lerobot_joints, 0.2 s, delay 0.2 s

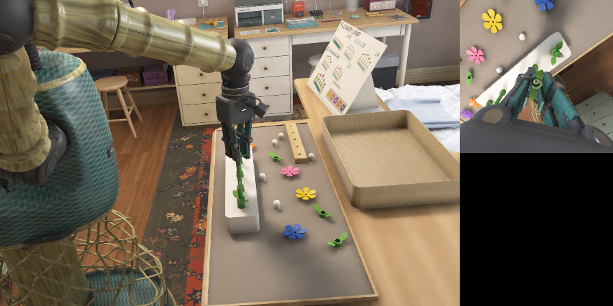R joints 156 37 31 120 133 67 101, 590 -215 177, -5 -1 -100, -82 -58 5, 16. Torso joints 507. Base. Camera 615 -1110 673, -4 87 -49, 100 0 -9
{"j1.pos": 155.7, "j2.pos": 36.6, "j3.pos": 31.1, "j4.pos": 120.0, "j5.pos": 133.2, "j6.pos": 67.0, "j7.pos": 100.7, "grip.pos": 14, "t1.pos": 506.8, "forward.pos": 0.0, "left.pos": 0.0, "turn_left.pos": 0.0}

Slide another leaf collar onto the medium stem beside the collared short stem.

{"j1.pos": 153.1, "j2.pos": 36.0, "j3.pos": 29.5, "j4.pos": 121.9, "j5.pos": 130.3, "j6.pos": 62.6, "j7.pos": 102.3, "grip.pos": 0, "t1.pos": 506.8, "forward.pos": 0.0, "left.pos": 0.0, "turn_left.pos": 0.0}
